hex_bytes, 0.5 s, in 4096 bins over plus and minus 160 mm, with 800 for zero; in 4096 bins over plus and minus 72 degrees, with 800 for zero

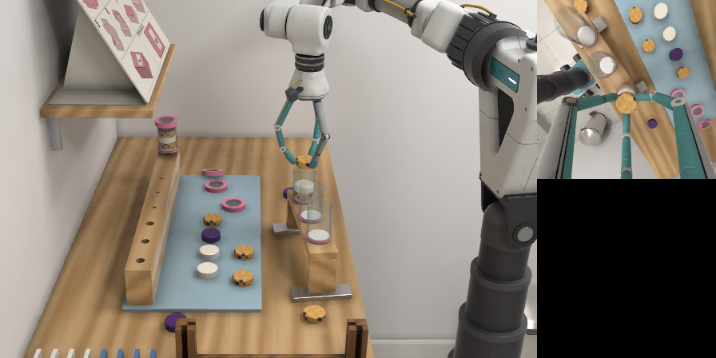R 89 665 1481, 0 100 0, -54 0 84, 37, tips 0 -25 199, 21 12 199, -22 12 199. Base. Camera 868, 1 43 90, 100 -1 0

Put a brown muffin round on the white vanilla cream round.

80E80082D800800800C268007C580483B81D8027CB81F800800800800
